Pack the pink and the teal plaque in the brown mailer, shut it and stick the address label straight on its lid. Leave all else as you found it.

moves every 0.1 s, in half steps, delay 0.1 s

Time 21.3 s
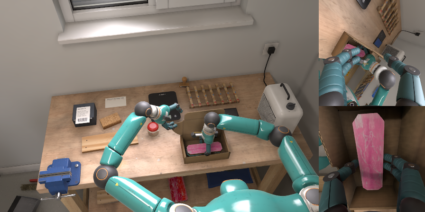C551 R545822441493600499489500599055t500461646i512533647m488534646e620769419 L510775451560571536547432556055t500537645i512465647m488464647e440755367

R502438494502500504500
R505436484501500510500t500502500i500502500m500501500
R509458463502498522500m500502500
R515488445504498530500e579534494
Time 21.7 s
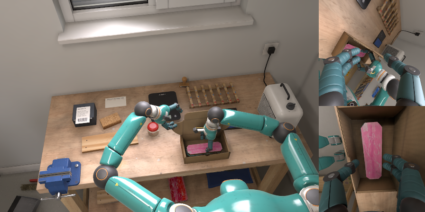C551 R546812437485599501488497599055t500463646i512534647m488534646e627765420 L510775451560571536547432556055t500537645i512465647m488464647e440755367

R516514447504500528500
R511530461502500522500
R504540478501498512500
R500544494
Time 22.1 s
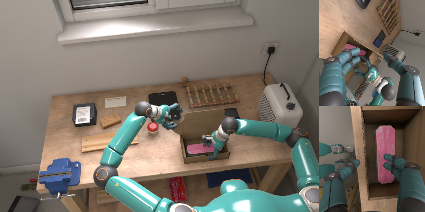C551 R548817428469595503489493599055t500463646i512535647m488535646e640775417 L510775451560571536547432556055t500537645i512465647m488464647e440755367

R498536500
R500526500
R500514500
Rm500501501
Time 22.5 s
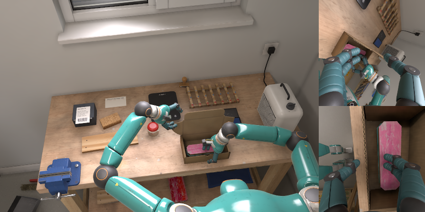C551 R548822428468595504488492599055t500463646i512535647m488535645e640777416 L510775451560571536547432556055t500537645i512465647m488464647e440755367

hold
Rm500501502
L504500502t500504500i500495500m500496500
R502512500 L522504504498500500500
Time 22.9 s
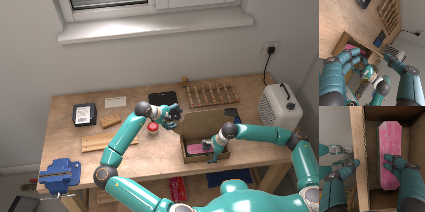C551 R548822428468595504488491599055t500463646i512535647m488535646e640777416 L510775451560571536547432556056t500537645i512464647m488464647e440755368

Rm500501502 L542510505496498500500i500496500
R502514500 L550512508
R502516500 L551512510498498500500
Rm500502503 L551510512496498500500
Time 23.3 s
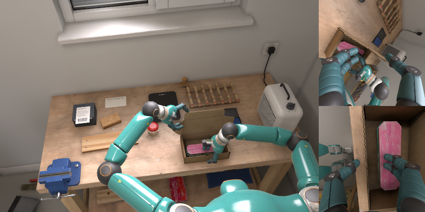C551 R548822428468595505488491599055t500463646i512535647m488535646e640777416 L522778453560572535547434558062t500540645i512461647m488461647e443756373

L551508512
L541504509
L528502504502502502500
Rm500503502 L510502501511516509500
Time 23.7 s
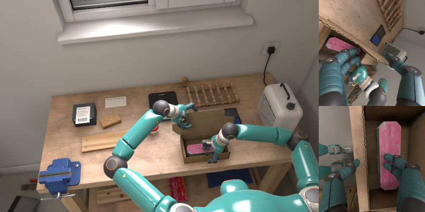C551 R548822428468595505488490599054t500463646i512535647m488534646e640777416 L530779454559573534549434557062t500540645i512461647m488461647e448757379

L498504500523530512500
L495504494527528508500
L497506488528522502500
Rm500504502 L497506484528520500500
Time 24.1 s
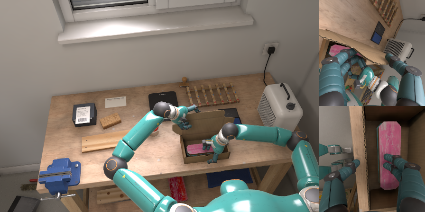C551 R548822428468595505488490599054t500463646i512535647m488535646e640777416 L529780452562570536560428535063t500541645i512460647m488461647e446759376

L497508484528520498500
L499510488526520500500
L499512490524520504500
L499514490524520506500
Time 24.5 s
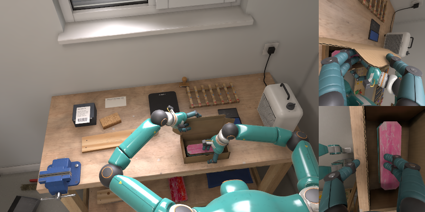C551 R548822428468595505488490599055t500463646i512535647m488535646e640777416 L529781449566564539565425512064t500543645i512461646m488461647e442763371

Rm500504502 L501516490524522506500t500497501
L501518490521520508500t500496500
L501518492521518512500t500495500i500498501
L499522494519516514500t500496500i500501501m500502500
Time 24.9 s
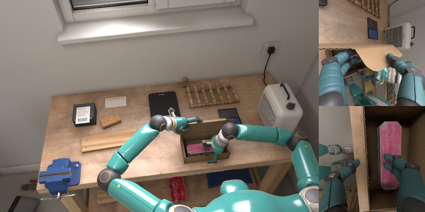C551 R548822428468595505488490599055t500463646i512535647m488536646e640777416 L529784445568562540570430490064t500543646i512463646m488461647e441765368

L499524494517514515500t500492499i500504500m500505499
L499526494514510519500t500489499i500505500m500508499
L499526494514508521500t500490499i500503500m500505500
L496528498510504521500t500493499m500502500
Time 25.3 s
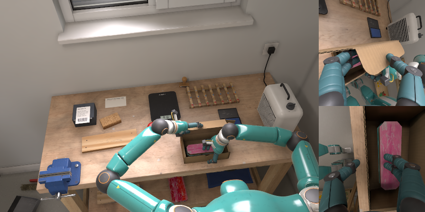C551 R548822428468595505488490599055t500463646i512535647m488536646e640777416 L529788443562565543577441477057t500541645i512467646m488467646e440765367

L496528500506500521500t500495500i500499500m500499500
L494528503502496520500t500499500i500493500m500493500e505484510
L494526505500492520500
L496520506499492516500
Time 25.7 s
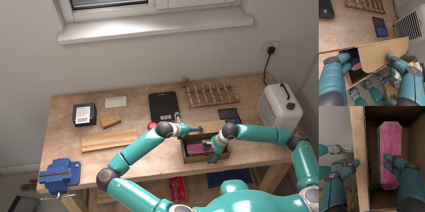C551 R548822428468595505488490599055t500463646i512535647m488536646e640777416 L528792444553571547585451478064t500544645i512463646m488463646e441762369

L498514506497494512500t500495500m500498500
hold
Lt500494500
L498508504498498502500t500494500
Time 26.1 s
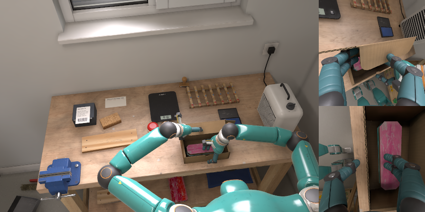C551 R548822428468595505488490599055t500463646i512535647m488536646e640777416 L528793444549573548587455480065t500543645i512462646m488461646e442762370

Lt500493500i500498501
Lt500493500
Lt500493500i500498501
Rm500503502 Lt500493500i500498500
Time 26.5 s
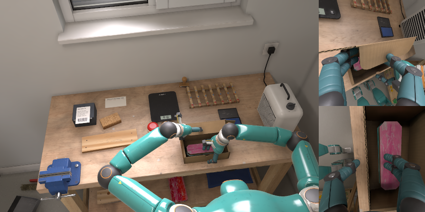C551 R548822428468595505488490599055t500463646i512535647m488536646e640777416 L528793444549573548587455480064t500542646i512461647m488461646e442762370

Lt500493500
Lt500493500
R500502502500500500500 Lt500493500
hold
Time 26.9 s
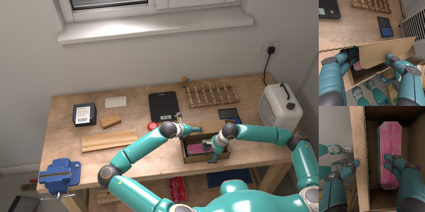C551 R548821428468595507488489599056t500463646i512535647m488537648e640777416 L528793444549573548587455480063t500540646i512459647m488461646e442762370

Li500501500
hold
Rm500501501 Lt500495499
R500500500500500500500m500501500
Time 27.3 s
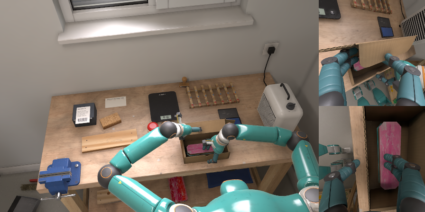C551 R548821428468594506488490599056t500463646i512535647m488537648e640777416 L528793444548573548587455480061t500539646i512460647m488461646e442762370

hold
Rm500500499
Rm500498499 Lt500497500
Rt500497500i500504500m500502499 L496506502496498500500
Rt500496500 L486496503487502493500t500498500
